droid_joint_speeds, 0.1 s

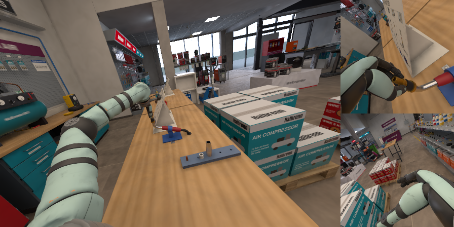R joints 21 105 59 144 -127 108 -62, 384 -242 341, 73 58 -37, 57 -81 -13, 81, tips 13 -10 103, 18 89 104, 3 90 105. L joints 117 103 -95 72 103 -93 84, 521 649 184, -1 0 -100, -48 -88 0, 8, tips 13 -31 103, 20 -54 105, 5 -49 104. Torso joints 143. Base. Head 47 12. Camera 201 71 439, 59 72 -37, 71 -68 -19

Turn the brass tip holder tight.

[-0.01, -0.03, 0.00, 0.00, -0.01, 0.00, -0.02, 0.00, 0.000, 0.000, 0.000, 0.000, 0.000, 0.000, 0.000, 0.000, 0.000, -0.25, 0.21, 0.19, -0.30, 0.93, 0.92, -2.85, 1.00, 0.000, 0.019, 0.010, -0.001, -0.011, 0.000, 0.001, -0.012, 0.005, 0.000, 0.000, 0.000, 0.00, 0.00, 0.00]
